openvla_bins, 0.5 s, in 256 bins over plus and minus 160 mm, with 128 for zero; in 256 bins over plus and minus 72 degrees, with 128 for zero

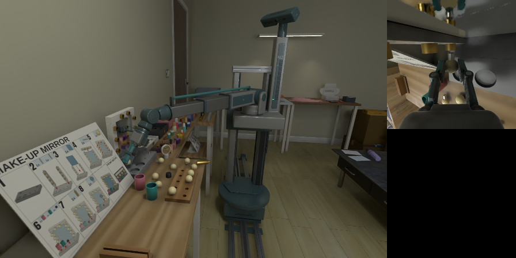R -299 143 934, -41 90 -16, 13 23 97, 26. Base. Camera 492, 1 -96 -29

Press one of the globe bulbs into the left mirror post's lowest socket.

109 125 130 128 129 123 0 128 128 128
